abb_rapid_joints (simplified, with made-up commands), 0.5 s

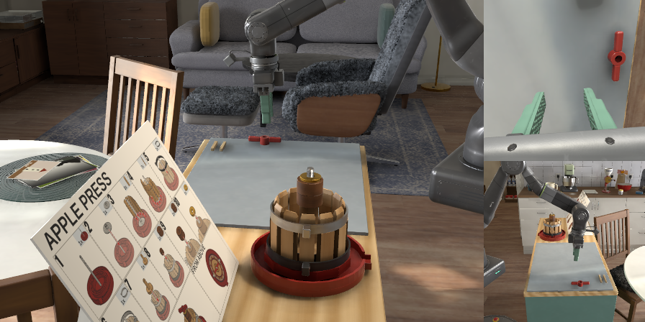R joints -30 45 74 0 65 1, 565 217 119, -6 -3 -100, 47 -88 0, 48. Torso joints 506. Base. Camera -258 1418 561, 56 -74 -36, -80 -60 -1
MoveAbsJ [-29.9,44.9,74.0,0.3,64.9,1.5], v10, fine, tool0;
g_MoveTo 47.7;
Set_torso [506.4];
Set_base [0.0,0.0,0.0];

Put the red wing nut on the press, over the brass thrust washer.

MoveAbsJ [-20.4,50.1,71.4,-0.1,58.5,-7.3], v300, fine, tool0;
Set_base [0.0,-0.2,0.0];
